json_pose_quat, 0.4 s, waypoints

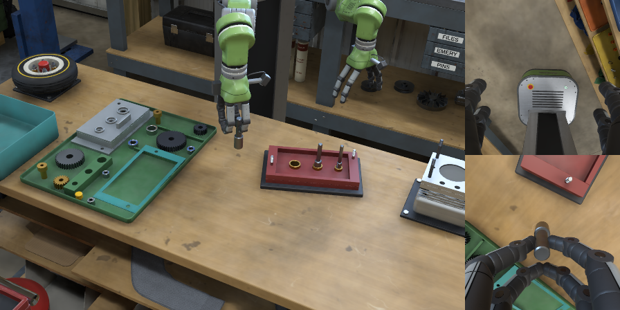R 501 -490 145, 0 -1 -100, 97 -22 0, 9, tips 18 -12 146, 18 12 146, -18 5 145, -18 -5 146. L 386 46 31, 0 0 -100, 0 -100 0, 126, tips 18 74 147, 18 -74 147, -18 -74 147, -18 74 147. Base. Camera 1546 -1172 984, -67 44 -60, 54 84 2
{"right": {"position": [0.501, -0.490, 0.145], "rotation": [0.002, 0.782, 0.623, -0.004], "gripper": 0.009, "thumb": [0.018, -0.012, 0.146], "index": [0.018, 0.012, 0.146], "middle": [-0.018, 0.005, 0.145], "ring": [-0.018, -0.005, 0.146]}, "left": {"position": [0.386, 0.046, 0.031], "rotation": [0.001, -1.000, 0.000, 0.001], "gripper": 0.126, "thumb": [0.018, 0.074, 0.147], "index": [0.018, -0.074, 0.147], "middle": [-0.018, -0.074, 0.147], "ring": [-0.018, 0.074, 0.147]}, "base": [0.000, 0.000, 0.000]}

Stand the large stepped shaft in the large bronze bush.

{"right": {"position": [0.579, -0.376, 0.134], "rotation": [-0.003, 0.748, 0.664, 0.002], "gripper": 0.000, "thumb": [0.018, 0.008, 0.135], "index": [0.018, -0.017, 0.129], "middle": [-0.018, -0.023, 0.127], "ring": [-0.018, 0.024, 0.127]}, "left": {"rotation": [0.000, -1.000, 0.000, 0.000]}}
